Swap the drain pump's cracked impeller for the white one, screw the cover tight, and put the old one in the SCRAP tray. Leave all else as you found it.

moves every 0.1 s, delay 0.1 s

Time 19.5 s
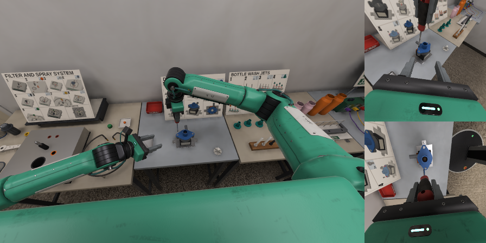C553 R497627351500600500519500402033e587586332 L474636326567550555564500423055e356600251 E495553

R500499499
hold
hold
hold
R503499499 L503499499
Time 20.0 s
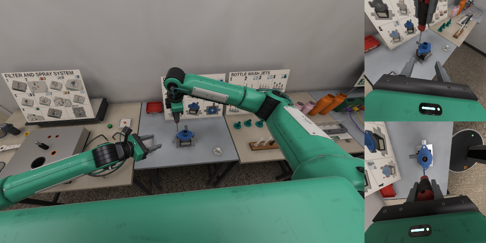C553 R497627351500600500518500402033e587586332 L474636326567550555564500423055e356600251 E495553

R503499499
hold
hold
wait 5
R502502496500479500500
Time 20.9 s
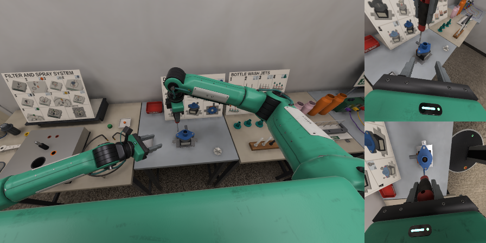C553 R498627351500600500519500402033e587586332 L474636326567550555564500423055e356600251 E495553

R503505493501457500500
R503505493501449500500
R503505495500449500500
R503506498500449500500
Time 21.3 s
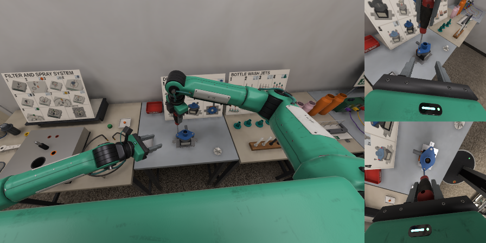C553 R498629349500600500565500424033e589584332 L474636326567550555564500423055e356600251 E495553

R503506499500452500500
R502505499500470500500
R501505499500489500500
R501504499500492500500
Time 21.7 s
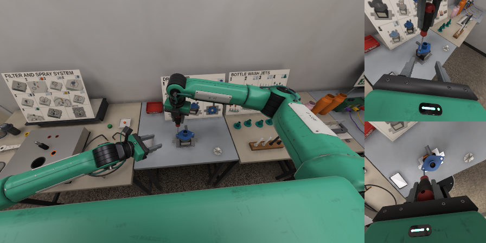C553 R499632349500600500598500479033e590582332 L474636326567550555564500423055e356600251 E495553

R502504500500484500500
R503504501500469500500
R503503502500456499500
R502503502501451499500
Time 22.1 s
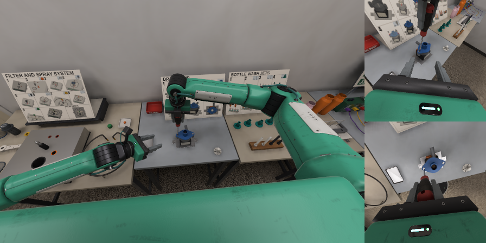C553 R499632350499600500600501507033e591580333 L474636326567550555564500423055e356601252 E495553

R502503502501449499500
R502503502501449500500
R501503502500449500500
R500503502501449499500
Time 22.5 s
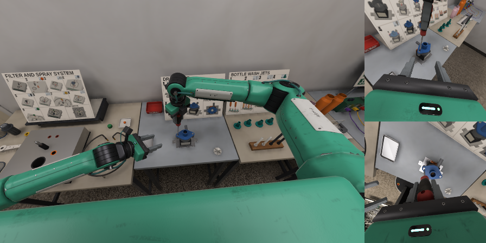C553 R499632351499600500567500574033e591576334 L474636326567550555564500423055e356601252 E495553

R499503501501449499500
R499503501501449499500
R499503501501449500500
R499503500501449500500
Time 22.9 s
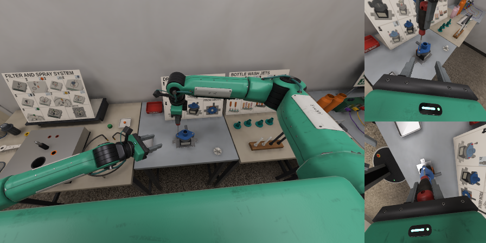C553 R498632352500600500495500600033e590572335 L474636326567550555564500423055e356601252 E495553

R498503499501449500500
R498503499501449499500
R498503498500449499500
R498503498500449500500
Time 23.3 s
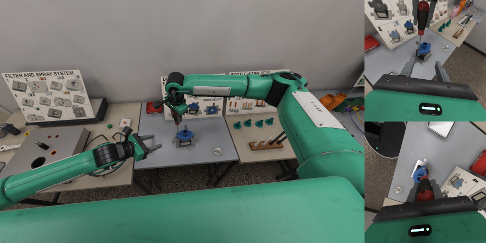C553 R497632352500600500426500568033e589569336 L474636326567550555564500423055e356601252 E495553

R499503497500449500500
R499503496501449500500
R500503496501449500500
R500503496500449500500
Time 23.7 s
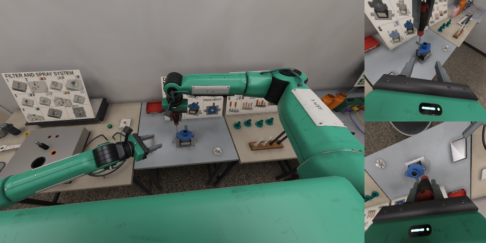C553 R496632351500600500400500496033e587567337 L474636326567550555564500423055e356601252 E495553

R501503496500449500500
R501503495500448500500
R502503496500452500500
R502500497500471500500
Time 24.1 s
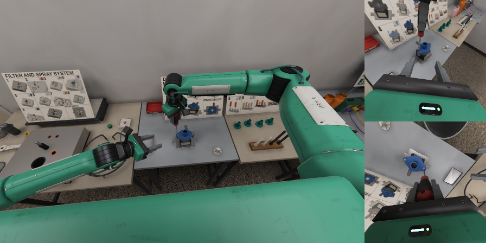C553 R496632350500600500432500427033e587564337 L474636326567550555564500423055e356601252 E495553

R501497498500492500500
R501497499500513500500
R501497500500529500500e497498501
R501498501499541500500
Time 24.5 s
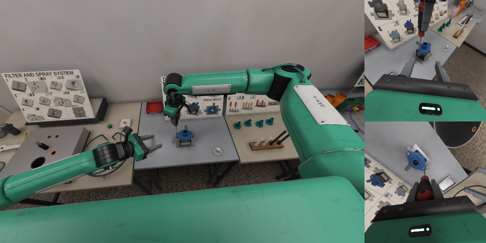C553 R496632349500600500445500416033e588564337 L474636326567550555564500423055e356600251 E495553

R500498502499549501500
R501499502500553501500
R503500502500554500500 L502500499
R503499502500554500500
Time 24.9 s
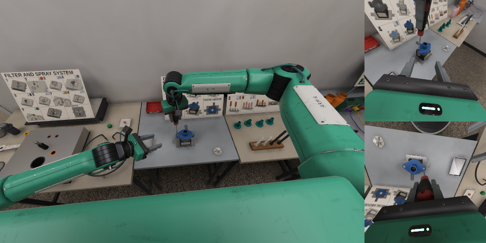C553 R496631351500600500404500472033e588564337 L474635326567550555564500423055e356600251 E495553

R503499501500554501500
R504499500500555501500
R504499500500555501500
R504499500500554500500
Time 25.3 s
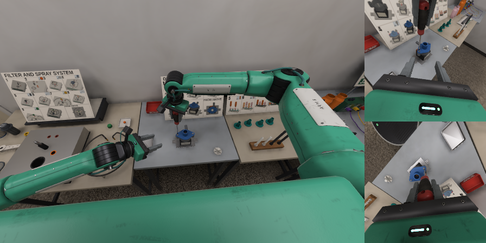C553 R497631352500600500415500553033e589567336 L474635326567550555564500423055e356600251 E495553

R504499499500554500500
R504499498500554501500
R504499497500554501500
R504499497500554500500
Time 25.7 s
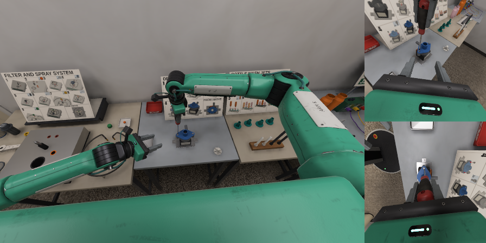C553 R498631352500600500482500598033e590570335 L474635326567550555564500423055e356600251 E495553

R503500497500555500500
R503500496500555500500
R502499496500554501500
R501499496500554501500
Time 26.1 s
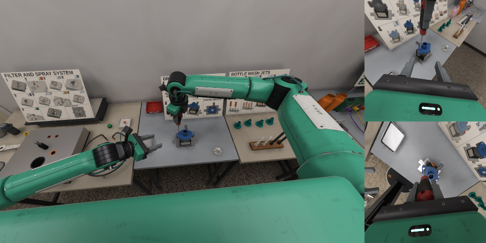C553 R499631351500600500561500580033e591573334 L474635326567550555564500423055e356600251 E495553

R501499496500554500500
R500499496500554500500
R500499495500555501500
R499499496500555501500
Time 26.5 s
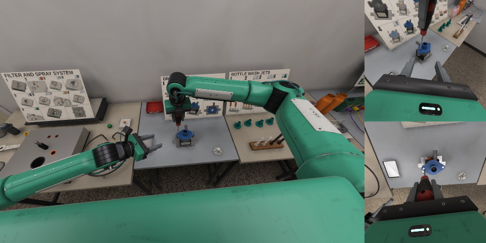C553 R499631350500600500600500509033e591578333 L474635326567550555564500423055e356600251 E495553

R499499497499550500500
R499499498499531500500
R500499499500511500500
hold
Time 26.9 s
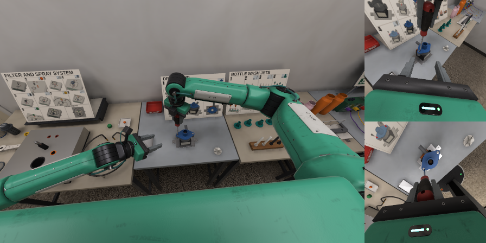C553 R498631349500600500583500444033e590582332 L474635326567550555564500423055e356600251 E495553

hold
R501500500
R500500501
R500500501
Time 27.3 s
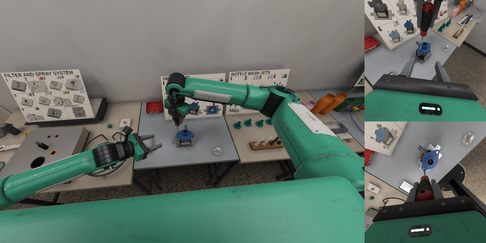C553 R498631349500600500582500443033e590582332 L474635326567550555564500423055e356600251 E495553

R500500501
R501502500
R501504499500498500500
R502503499500486500500
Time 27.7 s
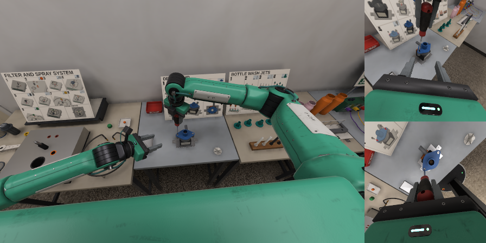C553 R498632350500600500582500443033e589582332 L474635326567550555564500423055e356600251 E495553

R502502499501472500500
R502502500500459500500
R502502501500449500500
R502502501500445500500e501486503
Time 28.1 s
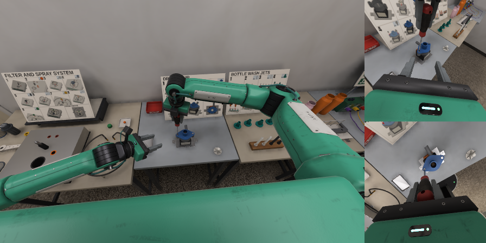C553 R498632350500600500598500478033e590580333 L474635326567550555564500423055e356601252 E495553

R502502501501445500500
R502502501501445499500
R501502501501445499500
R501502501501445499500
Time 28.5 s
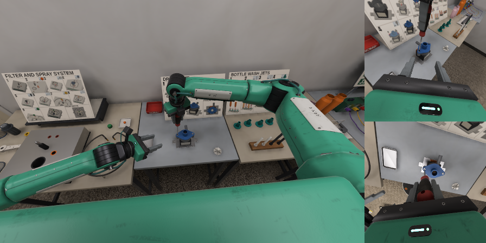C553 R498633351500600500582500557033e590575334 L474636326567550555564500423055e356601252 E495553

R501502501501445500500
R501502501501445500500
R500501501501445499500 L501499499
R499501500501445499500
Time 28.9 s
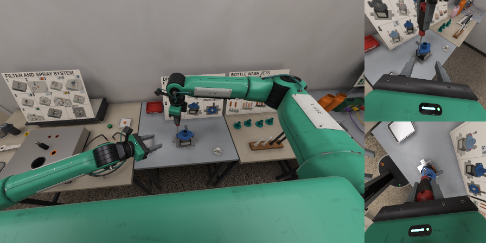C553 R498633351499600500512500599033e590572335 L474636326567550555564500423055e356601252 E495553

R500502500501445499500
R500501499501445500500
R500501499501445500500
R500501499501445500500
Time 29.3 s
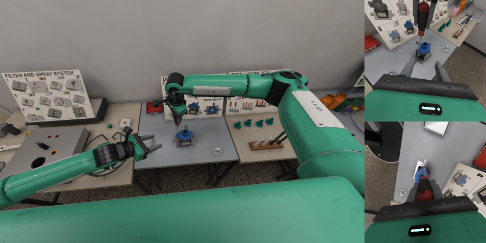C553 R497633352500600499435500576033e589569336 L474636326567550555564500423055e356601252 E495553

R500501499501445500500
R500501498501445500500
R500501498501445500500
R500501498501445500500
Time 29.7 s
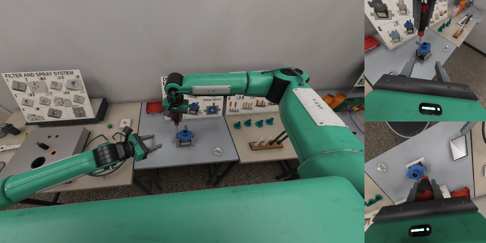C553 R497633351500600499400500503033e588566336 L474636326567550555564500423055e356601252 E495553

R501501498501445500500
R501501497501445500500
R501501497501449500500
R501498498501468500500
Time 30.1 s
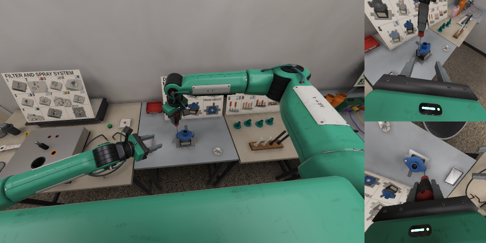C553 R497633350500600500431500428033e588564337 L474636326567550555564500423055e356601252 E495553

R501496499500491501500
R501495500500512501500
R501497500500528501500e500499500
R501498500500541500500
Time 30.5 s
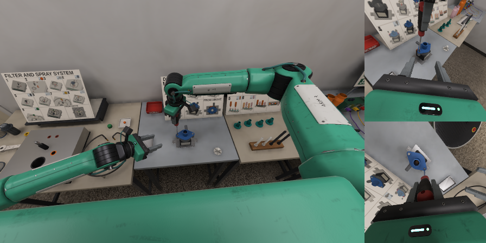C553 R497632350500600500446500416033e588563336 L474636326567550555564500423055e356601251 E495553

R501499500500550500500
R501499500500554501500
R502499501500554501500
R502499501500554500500
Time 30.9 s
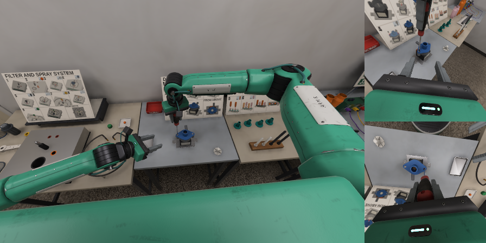C553 R497632351500600500404500473033e588564337 L474636326567550555564500423055e356601251 E495553

R502499501500554501500
R502499500500554501500
R503499499499555501500
R503499499499555501500
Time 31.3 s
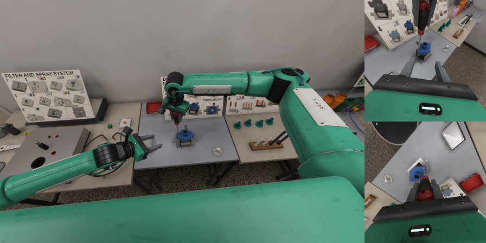C553 R497632351500600500415500552033e589567336 L474636326567550555564500423055e356601251 E495553

R503499499500554500500
R503499498500554500500
R502499498500554500500e501504499
R502499498500554500500
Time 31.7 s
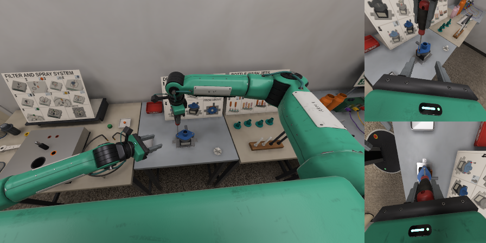C553 R498632351500600500482500598033e590570335 L474636326567550555564500423055e356601251 E495553

R502499498500554501500
R502499497500554501500
R503499497500555500500
R502499498500555500500
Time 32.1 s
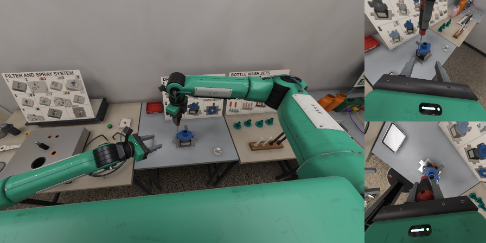C553 R498632351500600500560500580033e590573335 L474636326567550555564500423055e356601251 E495553

R501500497500554500500
R500499497500554500500
R500499497500554501500
R500499497500554501500
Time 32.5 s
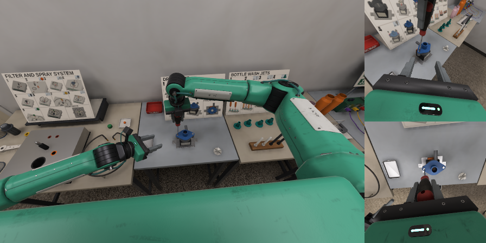C553 R498632350500600500600500509033e590577334 L474636326567550555564500423055e356601251 E495553

R500499498500551500500e498507499
R500499498500532500500
hold
R501499499
